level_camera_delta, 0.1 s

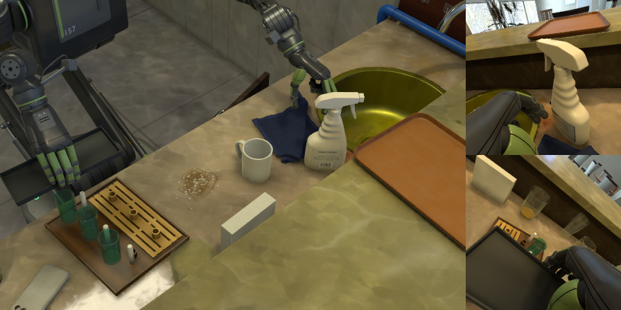R -335 984 937, -1 100 1, 59 1 -81, 93, tips 16 -11 123, 21 98 126, 4 96 125, -12 97 122, -28 93 108. L 217 1034 1193, -4 89 -46, -93 13 34, 60, tips 15 -9 124, 23 -84 126, 6 -84 125, -10 -40 66, -22 -39 59. Base. Camera 1153, 2 71 70, 100 -2 0

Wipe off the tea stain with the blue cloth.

R500499500500500500485t499513503i501496501m500492500r500498500l500500500 L492510503517506498501t500501500i500500500m501500500r500500500l500500500 B500500500
